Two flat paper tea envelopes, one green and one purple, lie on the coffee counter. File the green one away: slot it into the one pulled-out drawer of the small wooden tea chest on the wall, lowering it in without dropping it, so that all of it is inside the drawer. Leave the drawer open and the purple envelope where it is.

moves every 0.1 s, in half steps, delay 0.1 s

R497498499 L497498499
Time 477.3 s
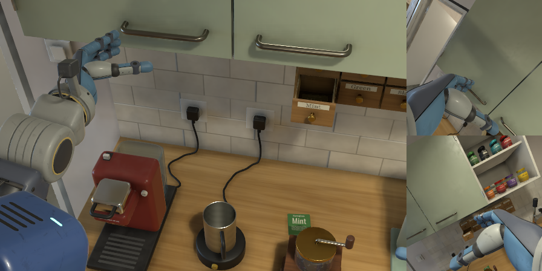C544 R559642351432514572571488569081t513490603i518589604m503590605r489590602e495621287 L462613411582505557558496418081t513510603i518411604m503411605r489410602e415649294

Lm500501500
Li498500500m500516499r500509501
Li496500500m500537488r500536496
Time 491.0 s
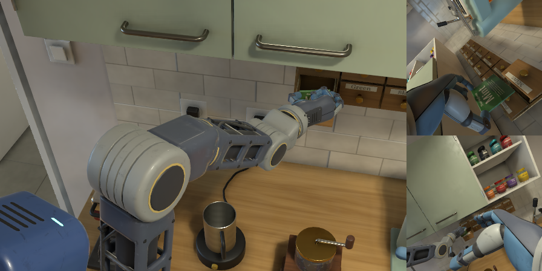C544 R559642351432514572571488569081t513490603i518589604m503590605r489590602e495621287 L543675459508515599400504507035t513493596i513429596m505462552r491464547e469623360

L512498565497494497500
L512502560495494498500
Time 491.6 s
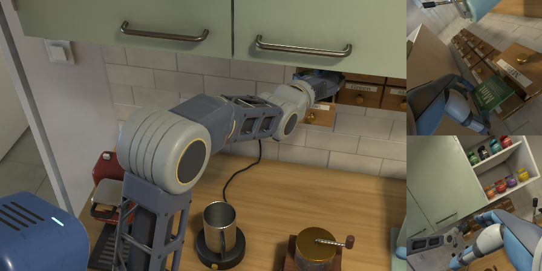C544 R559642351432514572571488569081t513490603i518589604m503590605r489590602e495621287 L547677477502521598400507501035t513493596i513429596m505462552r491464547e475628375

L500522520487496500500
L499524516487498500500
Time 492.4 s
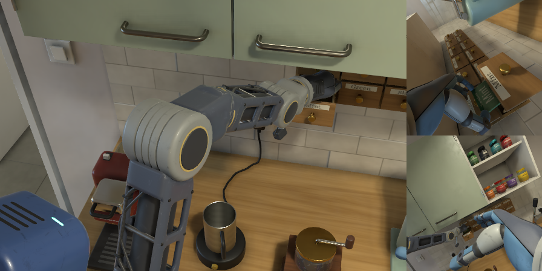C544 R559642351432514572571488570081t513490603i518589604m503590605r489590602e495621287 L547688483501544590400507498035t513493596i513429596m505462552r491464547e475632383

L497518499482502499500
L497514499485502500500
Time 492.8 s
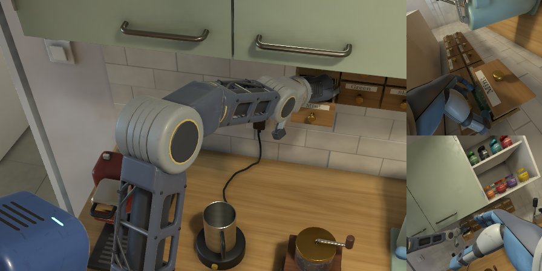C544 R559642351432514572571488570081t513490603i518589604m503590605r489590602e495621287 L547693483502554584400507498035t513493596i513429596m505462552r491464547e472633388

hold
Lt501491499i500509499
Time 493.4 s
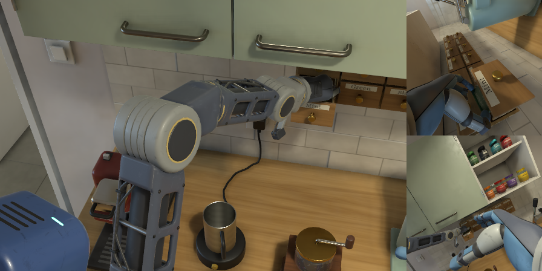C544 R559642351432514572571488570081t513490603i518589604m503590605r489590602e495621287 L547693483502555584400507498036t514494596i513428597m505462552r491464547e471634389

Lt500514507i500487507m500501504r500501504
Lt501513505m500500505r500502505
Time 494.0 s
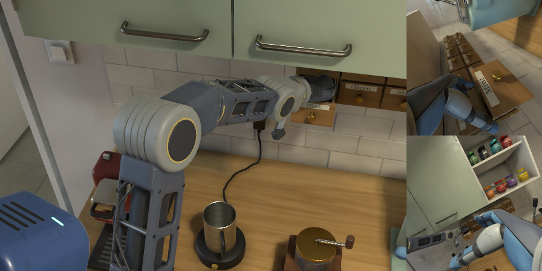C544 R559642351432514572571488570081t513490603i518589604m503590605r489590602e495621287 L547693483502555584400507498059t513509604i512413604m505463560r491466554e471634389

hold
Lt500501500r500500501
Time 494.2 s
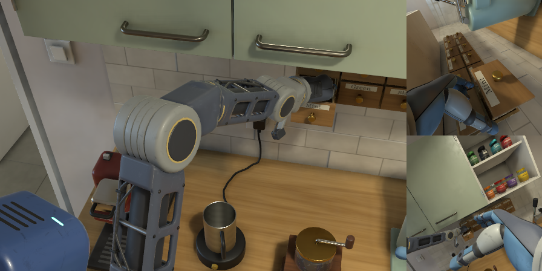C544 R559642351432514572571488570081t513490603i518589604m503590605r489590602e495621287 L547693483502555584400507498059t513510603i513414605m505463561r491466555e471634389

Lm500500501
hold
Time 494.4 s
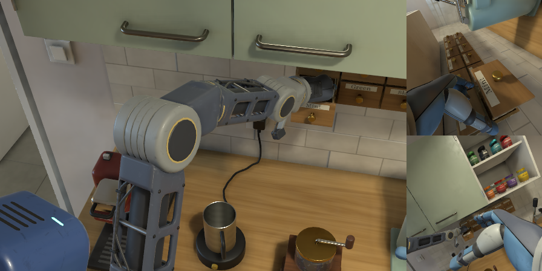C544 R559642351432514572571488570081t513490603i518589604m503590605r489590602e495621287 L547693483502555584400507498059t513511603i513414605m505464562r491466555e471634389

hold
hold
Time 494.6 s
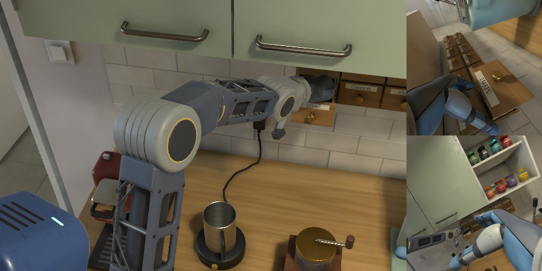C544 R559642351432514572571488570081t513490603i518589604m503590605r489590602e495621287 L547693483502555584400507498060t513511603i513414605m505463562r491466555e471634389

hold
hold
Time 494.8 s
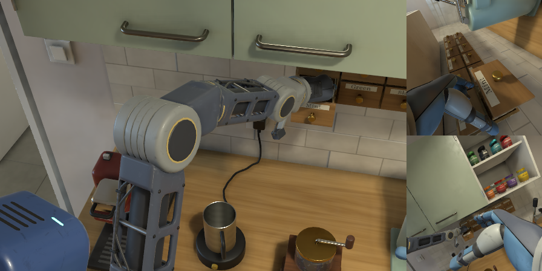C544 R559642351432514572571488570081t513490603i518589604m503590605r489590602e495621287 L547693483502555584400507498060t513511603i513414605m505463562r491466555e471634389

L498498496
hold
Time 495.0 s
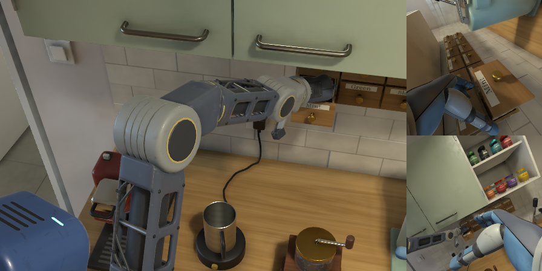C544 R559642351432514572571488570081t513490603i518589604m503590605r489590602e495621287 L547693483502555584400507498060t513511603i513414605m505463562r491466555e471634389

hold
L497494497
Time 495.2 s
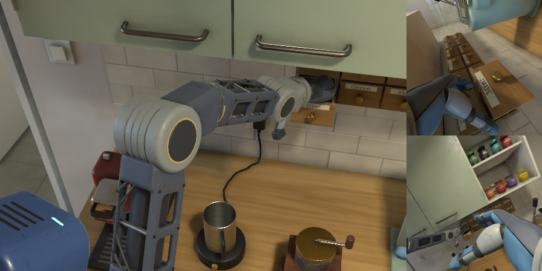C544 R559642351432514572571488570081t513490603i518589604m503590605r489590602e495621287 L547693483502555584400507498060t513511603i513414605m505463562r491466555e471634388

L494482487
L491470471
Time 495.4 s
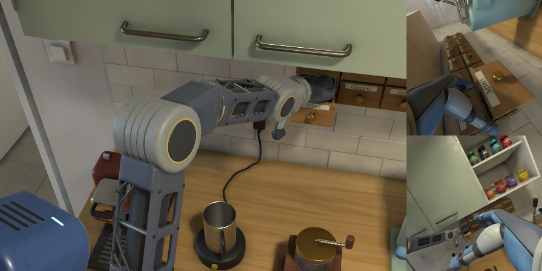C544 R559642351432514572571488570081t513490603i518589604m503590605r489590602e495621287 L547692482502555584400507498060t513511603i513414605m505463562r491466555e471634388

L488466449
L483466433
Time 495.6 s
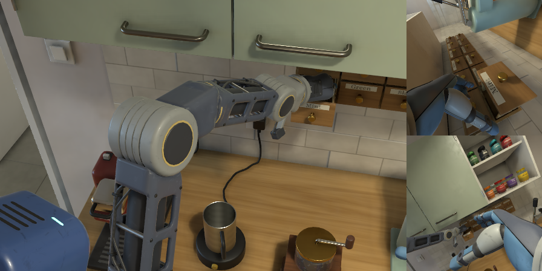C544 R559642351432514572571488570081t513490603i518589604m503590605r489590602e495621287 L546689479502555584400507498059t513511603i513414605m505463562r491466555e470632385

L480468428
L481472429
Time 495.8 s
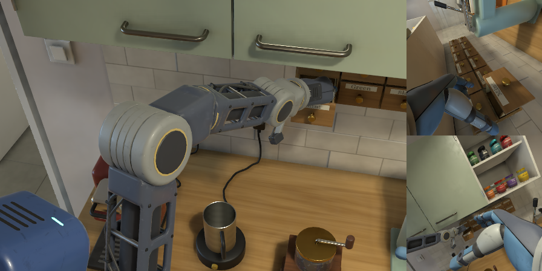C544 R559642351432514572571488570081t513490603i518589604m503590605r489590602e495621287 L544686471502554584400507498059t513511603i513414605m505463562r491466555e468628378

L484478441
L489484457
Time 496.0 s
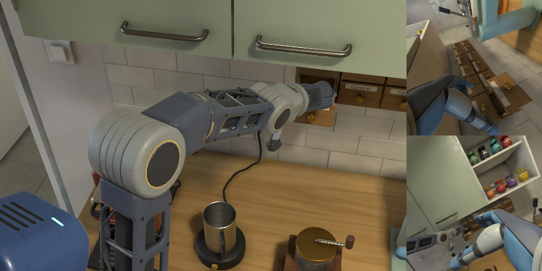C544 R559642351432514572571488570081t513490603i518589604m503590605r489590602e495621287 L542683464502554584400507498059t513511603i513414605m505463562r491466555e466625371

L494492476
L496496491
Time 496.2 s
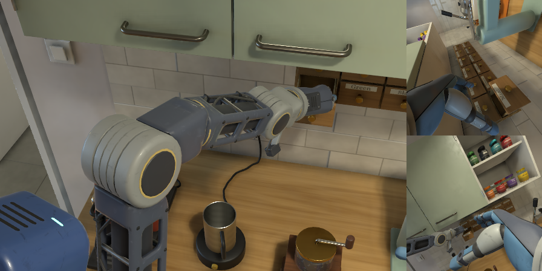C544 R559642351432514572571488570081t513490603i518589604m503590605r489590602e495621287 L542682460502554584400507498059t513511603i513414605m505463562r491466555e465624366

hold
hold
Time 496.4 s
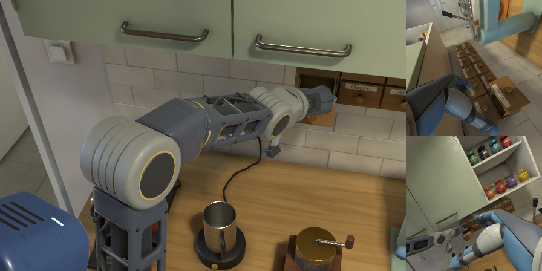C544 R559642351432514572571488570081t513490603i518589604m503590605r489590602e495621287 L541682460502555584400507498059t513511603i513414605m505463562r491466555e465624365

hold
hold
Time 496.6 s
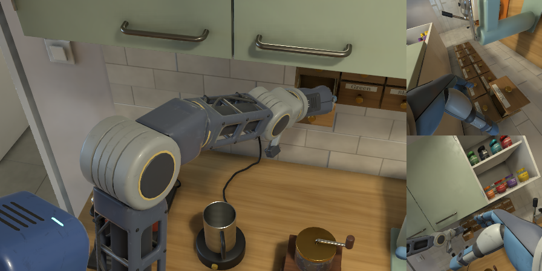C544 R559642351432514572571488570081t513490603i518589604m503590605r489590602e495621287 L541682460502555584400507498059t513511603i513414605m505463562r491466555e465624365

hold
hold
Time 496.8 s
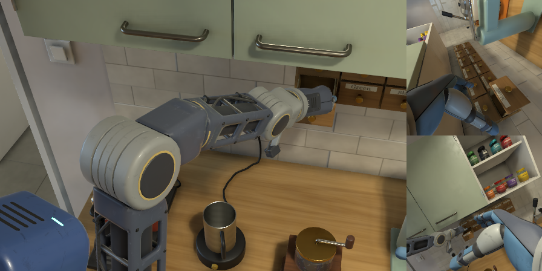C544 R559642351432514572571488569081t513490603i518589604m503590605r489590602e495621287 L541682460502555584400507498059t513511603i513414605m505463562r491466555e465624365

hold
hold
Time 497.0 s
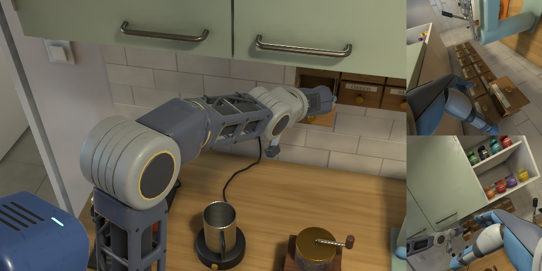C544 R559642351432514572571488570081t513490603i518589604m503590605r489590602e495621287 L541682460502555584400507498059t513511603i513414605m505463562r491466555e465624365

hold
hold
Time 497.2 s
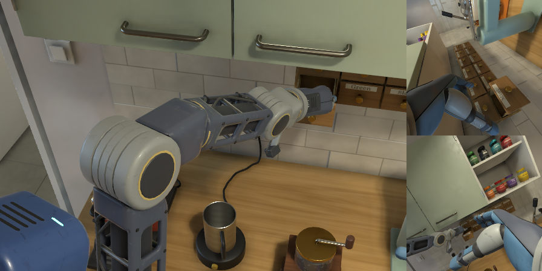C544 R559642351432514572571488570081t513490603i518589604m503590605r489590602e495621287 L541682460502555584400507498059t513511603i513414605m505463562r491466555e465624365

hold
hold
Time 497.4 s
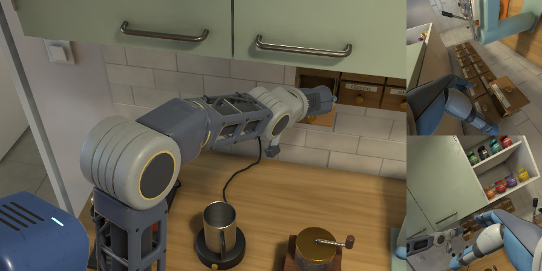C544 R559642351432514572571488570081t513490603i518589604m503590605r489590602e495621287 L541682460502555584400507498059t513511603i513414605m505463562r491466555e465624365

hold
hold
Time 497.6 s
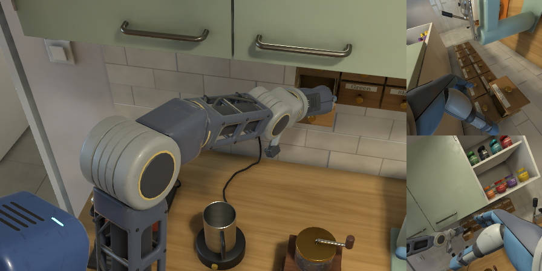C544 R559642351432514572571488570081t513490603i518589604m503590605r489590602e495621287 L541682460502555584400507498059t513511603i513414605m505463562r491466555e465624365

hold
hold
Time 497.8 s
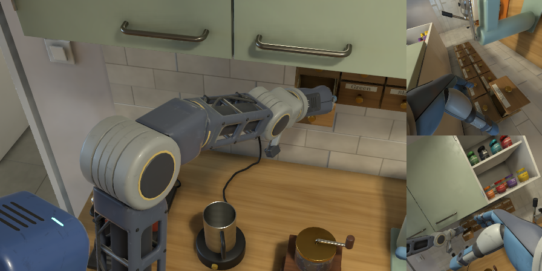C544 R559642351432514572571488570081t513490603i518589604m503590605r489590602e495621287 L541682460502555584400507498059t513511603i513414605m505463562r491466555e465624365

done
